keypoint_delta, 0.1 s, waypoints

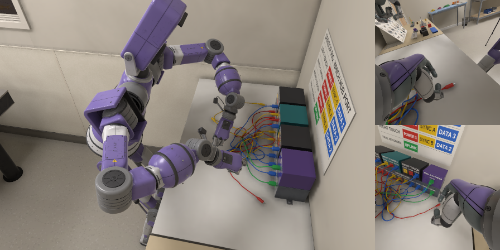R 139 848 658, 9 94 33, 99 -5 -14, 12, tips 17 28 107, 17 66 108, 7 43 74, -10 40 66. L 94 985 907, -33 94 6, 19 0 98, 10, tips 17 -29 106, 17 -65 108, 6 -43 74, -10 -40 66. Base. Camera 1041, -2 69 72, 100 3 0

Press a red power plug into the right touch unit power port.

R499500499497500502506500500t500499499i500500500m500500500r500500500 L500508499499500497500500506t500500500i500500500m500500499r500500500 B500500500
